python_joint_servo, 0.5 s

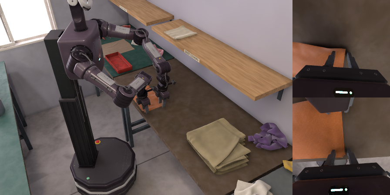R joints 60 28 -93 100 -69 -31 127, 384 -39 14, 8 10 -99, 49 -87 -5, 38. L joints 77 5 -109 63 -69 0 -2, 492 22 14, -7 2 -100, 48 -87 -5, 38. Torso joints 767. Base. Camera 541 -1471 1176, -8 80 -59, 100 5 -7
right.servo_j([1.056, 0.484, -1.620, 1.750, -1.209, -0.542, 2.215])
right.gripper.move(0.038)
left.servo_j([1.346, 0.087, -1.905, 1.094, -1.209, 0.000, -0.027])
left.gripper.move(0.038)
torso.move(0.767)
base.move(0.000, 0.000, 0.000)

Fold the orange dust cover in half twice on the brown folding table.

right.servo_j([1.052, 0.485, -1.619, 1.742, -1.199, -0.534, 2.204])
right.gripper.move(0.036)
left.servo_j([1.342, 0.079, -1.908, 1.077, -1.209, 0.008, -0.034])
left.gripper.move(0.032)
torso.move(0.766)
base.move(0.000, 0.000, -0.001)
